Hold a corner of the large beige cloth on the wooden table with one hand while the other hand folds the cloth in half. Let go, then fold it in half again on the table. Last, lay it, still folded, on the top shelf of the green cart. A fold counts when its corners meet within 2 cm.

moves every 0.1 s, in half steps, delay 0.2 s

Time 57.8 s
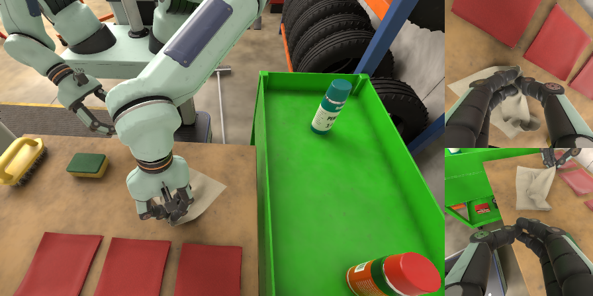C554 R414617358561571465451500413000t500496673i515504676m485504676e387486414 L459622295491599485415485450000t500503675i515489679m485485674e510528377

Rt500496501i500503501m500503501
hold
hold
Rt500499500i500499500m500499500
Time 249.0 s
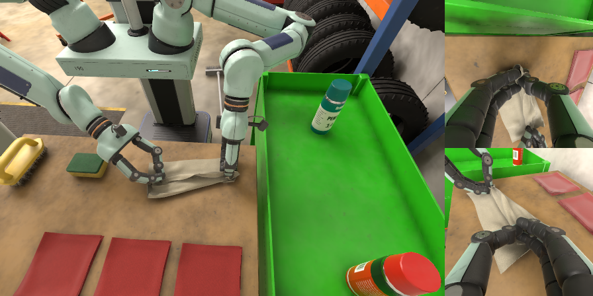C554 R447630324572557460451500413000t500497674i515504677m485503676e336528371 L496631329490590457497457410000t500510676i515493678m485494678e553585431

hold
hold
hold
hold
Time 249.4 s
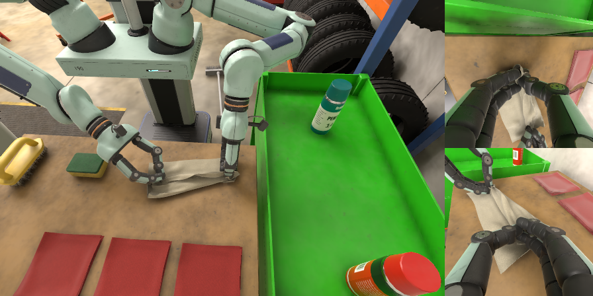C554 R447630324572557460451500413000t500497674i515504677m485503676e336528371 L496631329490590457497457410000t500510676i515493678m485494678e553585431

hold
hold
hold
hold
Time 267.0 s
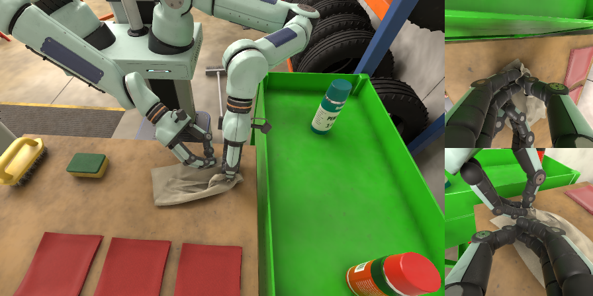C554 R482630337571557459451500413000t500497673i515504677m485504676e371527374 L497630327489590457493456410000t500509676i515493678m485494678e554579430

hold
hold
hold
hold
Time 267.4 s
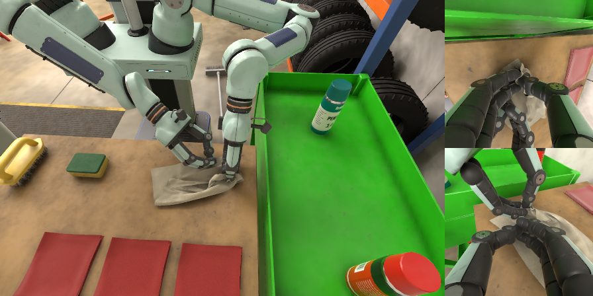C554 R482630337571557459451500413000t500497673i515504677m485504676e371527374 L497630327489590457493456410000t500509676i515493678m485494678e554579430

hold
hold
hold
hold
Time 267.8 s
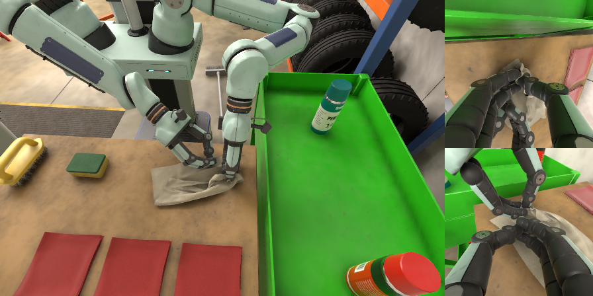C554 R482630337571557459451500413000t500497673i515504677m485504676e371527374 L497630327489590457493456410000t500509676i515493678m485494678e554579430

hold
hold
hold
hold
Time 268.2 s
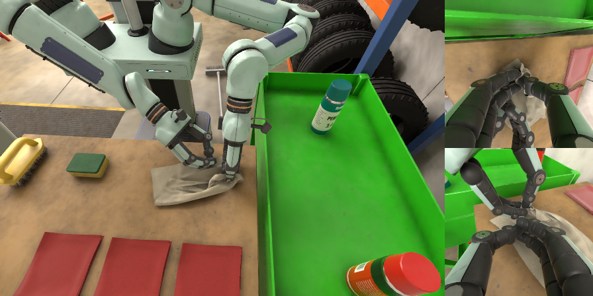C554 R482630337571557459451500413000t500497673i515504677m485504676e371527374 L497630327489590457493456410000t500509676i515493678m485494678e554579430

hold
hold
hold
hold
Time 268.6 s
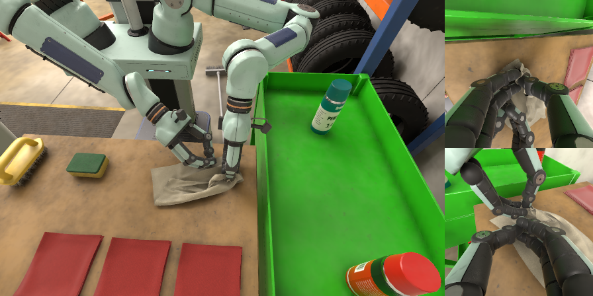C554 R482630337571557459451500413000t500497673i515504677m485504676e371527374 L497630327489590457493456410000t500509676i515493678m485494678e554579430

hold
hold
hold
hold
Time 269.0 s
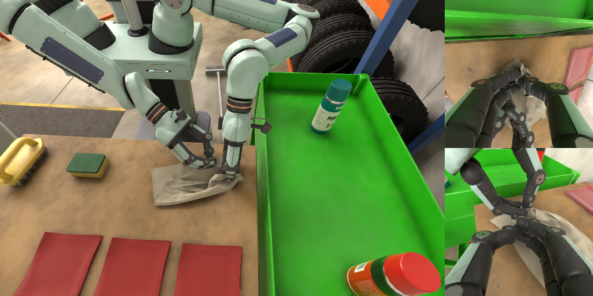C554 R482630337571557459451500413000t500497673i515504677m485504676e371527374 L497630327489590457493456410000t500509676i515493678m485494678e554579430

hold
hold
hold
hold
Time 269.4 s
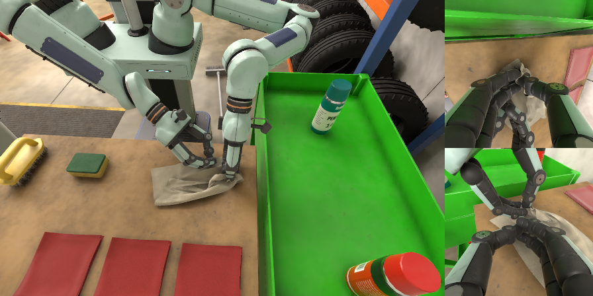C554 R482630337571557459451500413000t500497673i515504677m485504676e371527374 L497630327489590457493456410000t500509676i515493678m485494678e554579430

hold
hold
hold
hold
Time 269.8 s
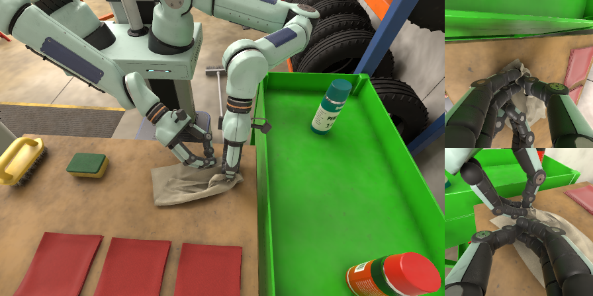C554 R482630337571557459451500413000t500497673i515504677m485504676e371527374 L497630327489590457493456410000t500509676i515493678m485494678e554579430

hold
hold
hold
hold
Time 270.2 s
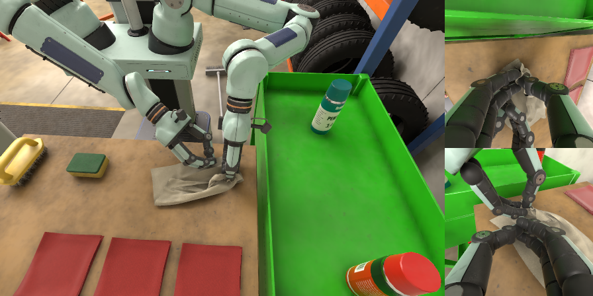C554 R482630337571557459451500413000t500497673i515504677m485504676e371527374 L497630327489590457493456410000t500509676i515493678m485494678e554579430

hold
hold
hold
hold
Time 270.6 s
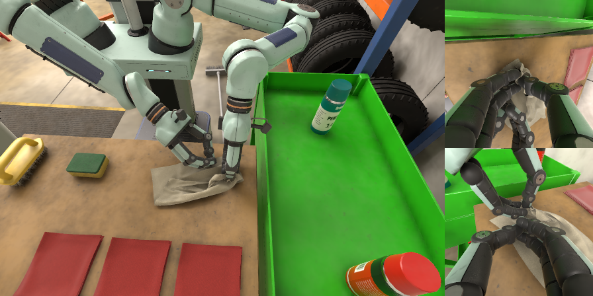C554 R482630337571557459451500413000t500497673i515504677m485504676e371527374 L497630327489590457493456410000t500509676i515493678m485494678e554579430

hold
hold
hold
hold
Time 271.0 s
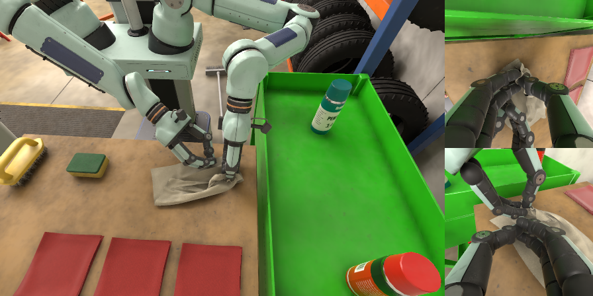C554 R482630337571557459451500413000t500497673i515504677m485504676e371527374 L497630327489590457493456410000t500509676i515493678m485494678e554579430

hold
hold
hold
hold
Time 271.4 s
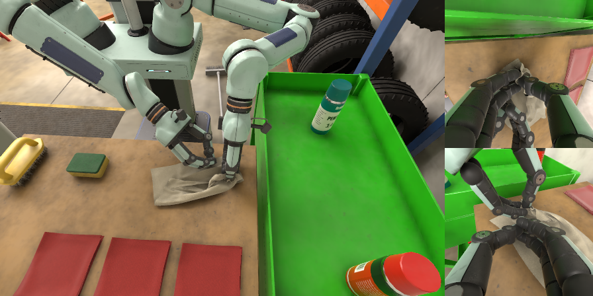C554 R482630337571557459451500413000t500497673i515504677m485504676e371527374 L497630327489590457493456410000t500509676i515493678m485494678e554579430

hold
hold
hold
L501500498t500475485i500519490m500520489
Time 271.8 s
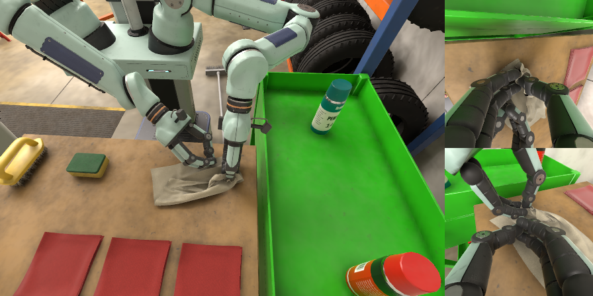C554 R482630337571557459451500413000t500497673i515504677m485504676e371527374 L497630327489590457493456410000t500509676i515493678m485494678e554579430

L501498498t500488493i500507495m500508495
L500496496t500507499i500491499m500490499
L501494494t500516501i500483501m500482500
L499494493t500518502i500482502m500481501
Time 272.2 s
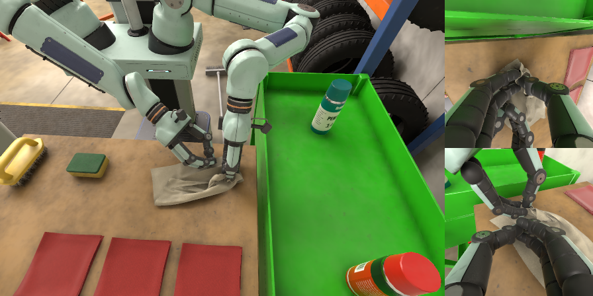C554 R482630337571557459451500413000t500497673i515504677m485504676e371527374 L497629327489590457493457410000t500510675i515492677m485493678e554579430

L501494494t500511501i500489501m500488501
R500506504 L501494494i500496500m500496500e497500492
R500500504 L501492494e497500492
R500488504 L498488495i500501500e499492493
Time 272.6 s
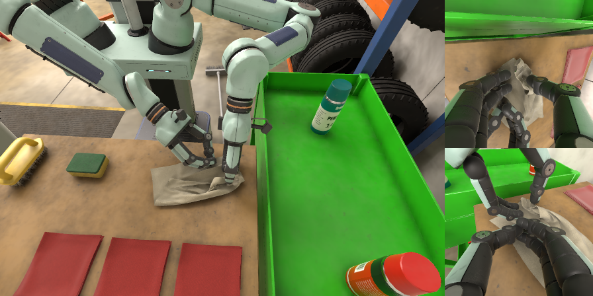C554 R482630337571557459451500413000t500497673i515504677m485504676e371527374 L497628325489590457493457410029t500526676i515475678m485475678e553577428

R498476504 L500480496t500499500e501482494
R491466505499500502500 L499468497e502474494
R480464511501500503500 L498462499e502468494
R461464520504500506500 L498460499503502499500e500466489
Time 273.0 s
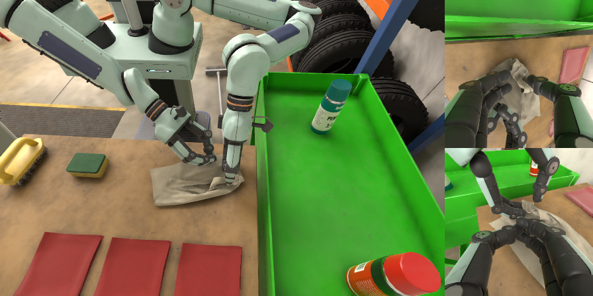C554 R482628338571557460451500413000t500497674i515504677m485504676e371524375 L497626324489590458493457410029t500526676i515475678m485475678e553576427

R444466528507500509500t500518490i500484492m500484492 L498462499503504497500e500462489
R435468535506500511500t500512493i500489494m500489494 L497468497509512495500e496458479
R430468537508500512500t500507496i500493497m500494497 L497476497515518491500e488456462
R431468538508500512500t500502499i500497499m500498499 L494482493520522489500
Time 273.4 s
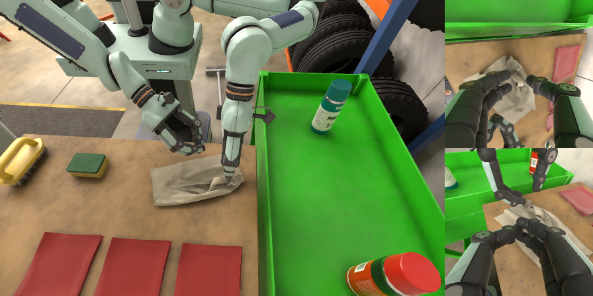C554 R472619342568562461451500413000t500497674i515504677m485504677e366513379 L496617324489591459490458410028t500526676i515476678m485475678e554569425

R436472533506500511500t500497501i500501501m500502501 L492488494521524487500
R451480527505500509500t500497501i500502501m500502501 L494488493521526487500
R468486519504500506500 L494486493521526487500
R483494508t500498500i500501500 L492486492522526490500e471462451
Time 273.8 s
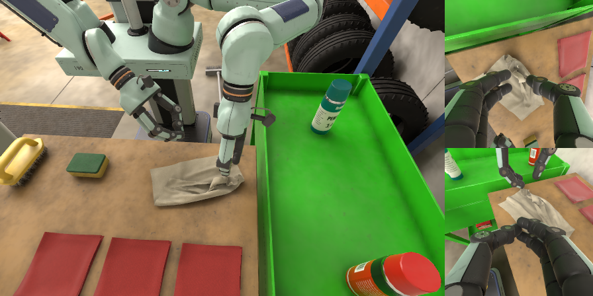C554 R458613350563569464450500413000t500494674i515505678m485505677e359499387 L495614323491596474472473408028t500526676i515476678m485475678e550559416

R493498501501500503500 L492486494522526490500e467468449
L493488495521526487500e467472451
L493488495518528488500
L493490495513530490500
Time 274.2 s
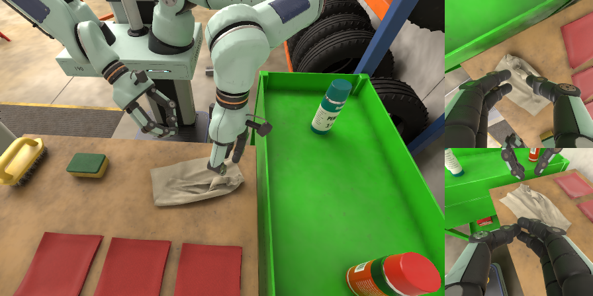C554 R455612351562570465450500413000t500493674i515506678m485506678e357495390 L494611322495599491453489412028t500526676i515476678m485475678e544551406

L497494497509532495500
Ri500499500 L498496499503534497500
L499496497501534498500e497518492
Rt500500501 L499496497500534500500
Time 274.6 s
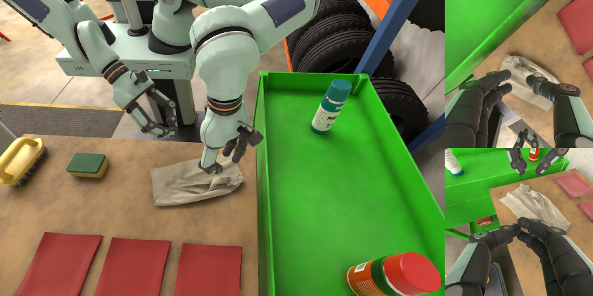C554 R455612351561571465450500413000t500492674i515506678m485506678e358494391 L493609322499600500436499423028t500526676i515476678m485475678e539547398

Rt500501501m500499500 L501498498500536500500
L500498500500536500500
L498496499500536500500e497520492
Ri500499499 L498496499500534500500
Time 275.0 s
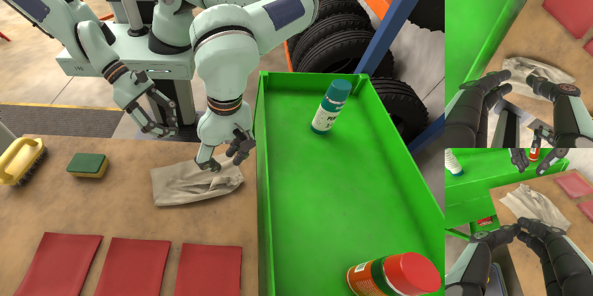C554 R455612351561571465450500413000t500493675i515506678m485506678e358494391 L493608321500600500417500445028t500526676i515476678m485475678e539550397

L499498497500534500500
L501498498500536500500
Ri500498500 L501496498500536500500e499520497
L500496500500534500500
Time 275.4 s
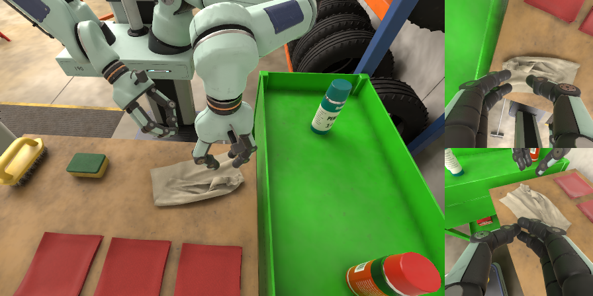C554 R455612351561571465450500413000t500493675i515506678m485506678e358494391 L493608321500600500405500468028t500526676i515476678m485475678e538554396

L498498499500534500500
L499496497500536500500e496516494
Ri500499499 L499498497500536500500
L499498497502534501500
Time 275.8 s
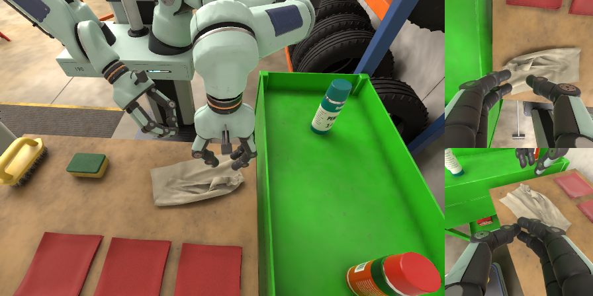C554 R455612351561571465450500413000t500493675i515506678m485506678e357495391 L493607321500600500400500490028t500526676i515476678m485475678e538557395

L498496499503534503500e495518491
Rm500498499 L496496498505534504500
L497498497505534504500
Re498500499 L498498495505534504500e492488492
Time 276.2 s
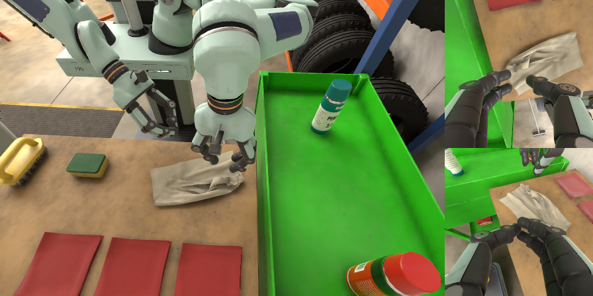C554 R455612351561571465450500413000t500493675i515506678m485506678e358494391 L493606320498600501401498516028t500526676i515476678m485475678e537561394

Ri500498499 L497496497504536506500e494480493
Rt500501500 L497496497505534504500
L496498498505534504500e491488490
L497496497504534506500
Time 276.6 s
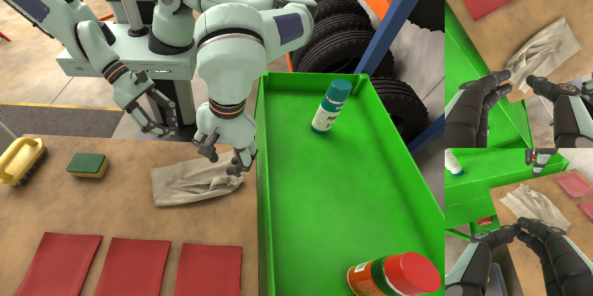C554 R455612351561571465450500413000t500493675i515506678m485506678e357495391 L492606320495600506410493544028t500526676i515476678m485475678e535559392

L497496497506534507500e489484489
L497500497507534505500e488480488
Ri500499500 L497496497505534504500e488476488
L494494498504536506500
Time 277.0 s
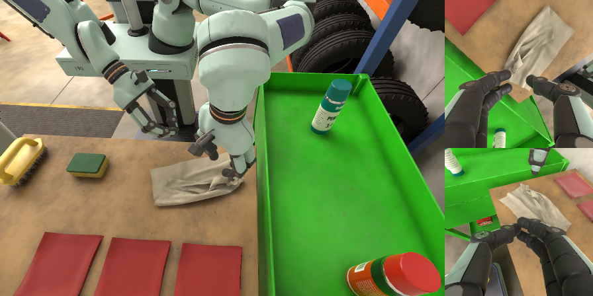C554 R455612351561571465450500413000t500493676i515506678m485506678e357495390 L492605319493599512425487564028t500526676i515476678m485475678e533557390

L497496497504534506500e487490486
Rm500499500 L497498497505532504500e489482491
L497498497505530504500e486478487
L496498498503524503500
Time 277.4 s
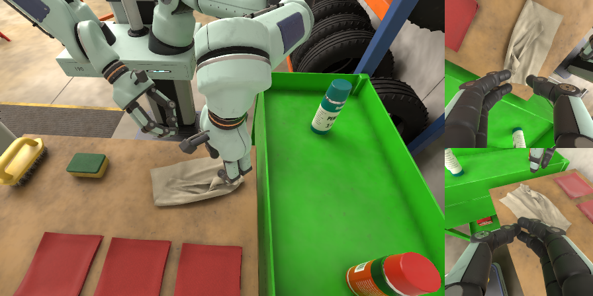C554 R455612351561571465450500413000t500493676i515506678m485506678e357495391 L491605319493598516442483579028t500526676i515476678m485475678e531554387

L498498499501516503500e492488492
hold
L500498500500502500500
hold
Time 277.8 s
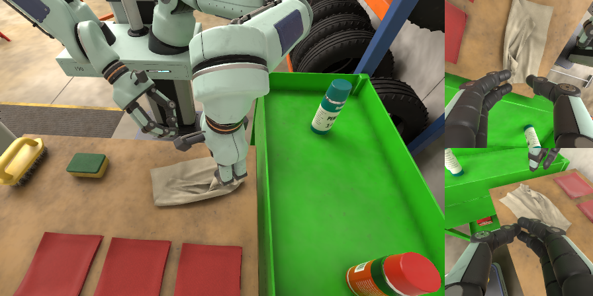C554 R455612351561571465450500413000t500493676i515506678m485506678e357495391 L491604318494598520458479588028t500526676i515476678m485475678e529551385

hold
hold
L500500500
hold
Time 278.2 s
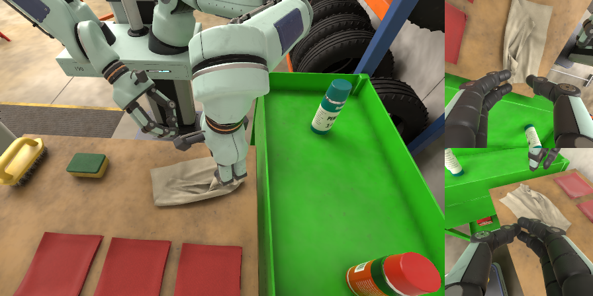C554 R455612351561571465450500413000t500493676i515506678m485506678e357495391 L491604318494598520458479588028t500526676i515476678m485475678e528550385

hold
hold
hold
hold
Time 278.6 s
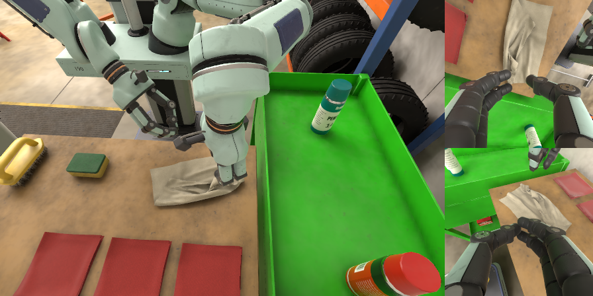C554 R455612351561571465450500413000t500493676i515506678m485506678e357495391 L491604318494598520458479588028t500526676i515476678m485475678e529550385

hold
hold
hold
hold
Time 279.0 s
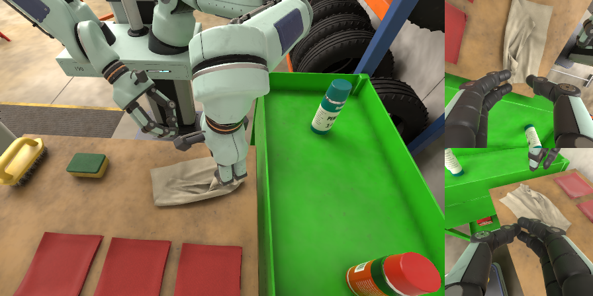C554 R455612351561571465450500413000t500493676i515506678m485506678e357495391 L491604318494598520458479588028t500526676i515476678m485475678e529550385

hold
hold
hold
hold
